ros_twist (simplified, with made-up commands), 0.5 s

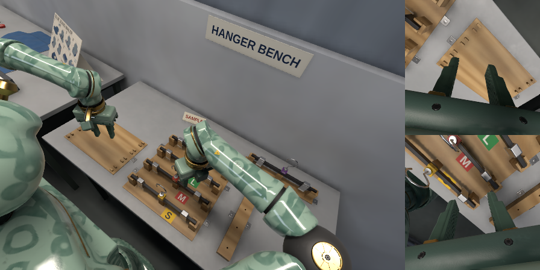R 414 -153 211, 0 0 -100, 86 -50 0, 44. L 374 201 210, 0 0 -100, -50 87 0, 40. Base. Camera 168 -259 751, 60 26 -76, 53 -83 14

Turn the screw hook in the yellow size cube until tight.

finished: true
